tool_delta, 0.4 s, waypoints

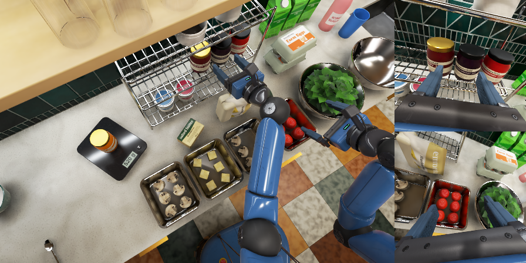R 373 576 241, -25 71 66, 63 -40 67, 94. L 99 551 412, -49 25 84, 86 0 50, 69. Camera 777, 1 95 32, 100 -1 0

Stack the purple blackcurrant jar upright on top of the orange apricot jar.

R500500500 L502517510495499501500
